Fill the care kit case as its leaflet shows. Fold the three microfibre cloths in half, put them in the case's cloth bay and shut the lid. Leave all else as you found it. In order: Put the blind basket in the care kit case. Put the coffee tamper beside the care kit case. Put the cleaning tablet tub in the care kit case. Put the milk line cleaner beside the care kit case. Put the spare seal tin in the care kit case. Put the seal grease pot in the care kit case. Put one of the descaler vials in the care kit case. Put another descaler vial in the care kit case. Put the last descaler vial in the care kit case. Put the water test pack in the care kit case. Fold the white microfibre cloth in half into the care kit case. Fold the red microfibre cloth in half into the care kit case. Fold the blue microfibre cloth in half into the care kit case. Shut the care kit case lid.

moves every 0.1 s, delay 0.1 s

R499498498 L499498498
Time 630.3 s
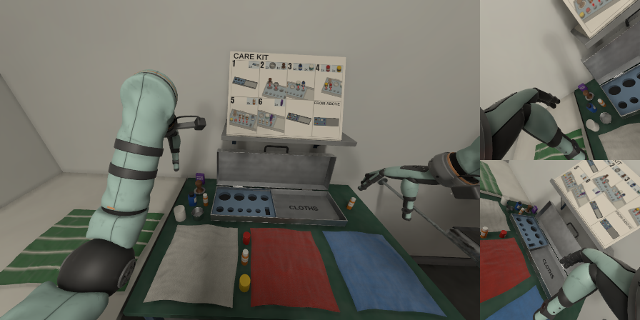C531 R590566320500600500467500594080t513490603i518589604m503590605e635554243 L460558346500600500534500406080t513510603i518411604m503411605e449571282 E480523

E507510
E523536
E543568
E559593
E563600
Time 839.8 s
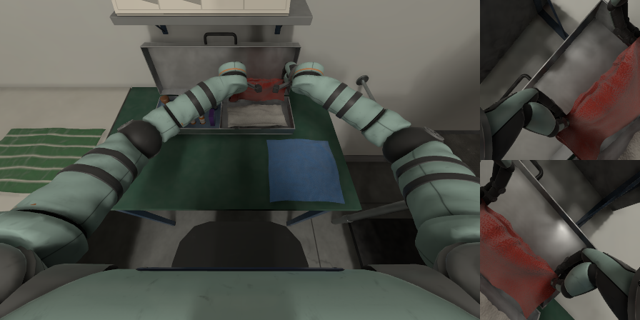C562 R546603391500591541500459591000t514537602i518550604m504550605e595574295 L501603391500591541500541409000t514463603i514451605m503456603e444577303 E500554

hold
hold
hold
L498498498
R499497498
hold
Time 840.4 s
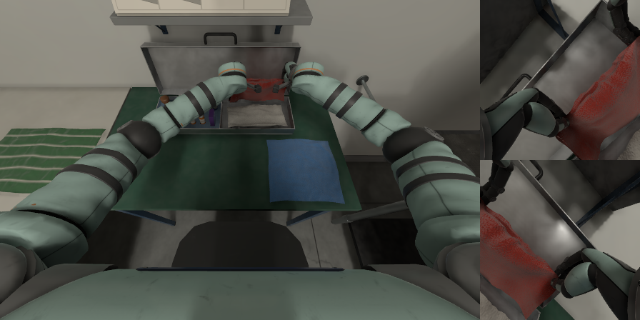C562 R546603391500591541500459591000t514537602i518550604m504550605e595574295 L501603391500591541500541409000t514463603i514451605m503456603e443577303 E500554

R499498499
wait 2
R499501499 L499500499
R499504500 L499504500
R499507500e497500502 L499508500
R499509500 L499509500499500500500
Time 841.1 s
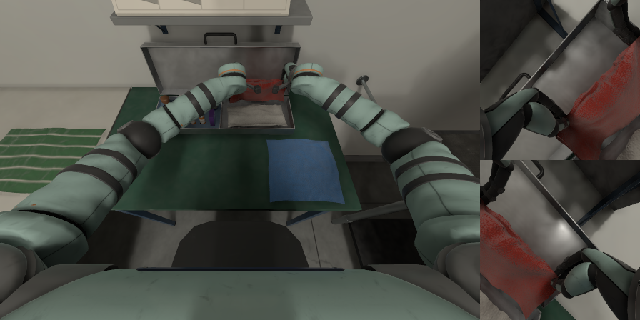C562 R546604391500591541501459591000t514537602i518550604m504550605e594574295 L501605392500591541500541409000t514463603i514451605m503456603e444578302 E500554

R500509496497500500500 L500509496497500500500
R500509491495500500500 L500508491496500500500
R499506487496500500500 L499506486496500500500
R499504484497500500500 L499505484497500500500e494505498
R499505484497500500500 L499505484497500500500
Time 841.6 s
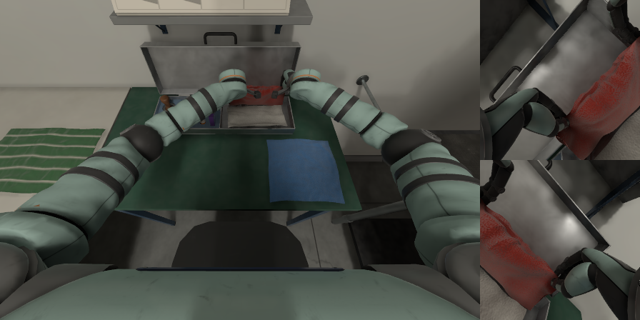C562 R546609388500593536500464593000t514537602i518550604m504550605e595575294 L500609388500593536500536407000t514463603i514451605m503456603e444580301 E500554

R500506485 L499505485497500500500
R500507486498500500500 L500507486
R499508487497500500500 L500508487498500500500
R499509487 L499509487497500500500
R499509487498500500500 L499509487
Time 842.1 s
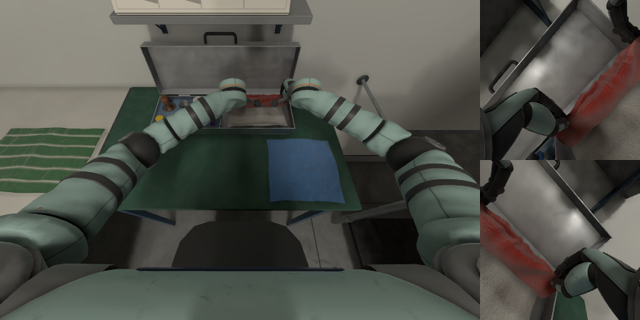C562 R546614381500595531501469595000t514537602i518550604m504550605e598578291 L501614381500595532500532405000t514463603i514451605m503456603e440584299 E500554

R500509487497500500500 L499510487498500500500
R500509488 L499509488497500500500
R499510488498500500500 L499510488
R499510488497500500500 L500510488498500500500
R499509487497500500500e502501497 L500509487497500500500
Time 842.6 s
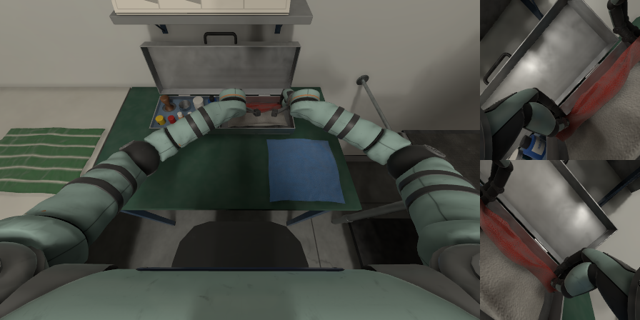C562 R546620374500596528501472596000t514537602i518550604m504550605e600581288 L500620374500596528500528404000t514463603i514451605m503456603e439589296 E500554

R500508487497500500500 L500508487497500500500
R500506488497500500500 L499507488497500500500
R499505489497500500500 L499505489496500500500
R499502492497500500500 L499501492497500500500
R499499494497500500500 L499500494498500500500
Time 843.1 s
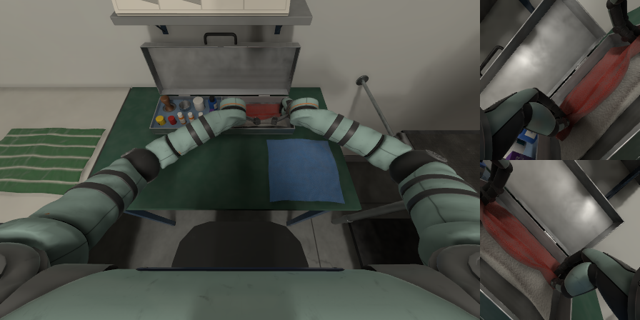C562 R546625368500598522501478598000t514537602i518550604m504550605e602583285 L500625368500598522500522402000t514463603i514451605m503456603e438592293 E500554

R499498496 L499499496
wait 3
Rt502517492i499487495m500493497 Lt502482491i502517493m500503499
Rt500507497i499493498m500496499 Lt500492497i502510497m500499501
Rt499495501i500499500m500501500 Lt499505501i502501499m500494502
Rt499491502i500502501m500502501 Lt499510502i502497500m500492503
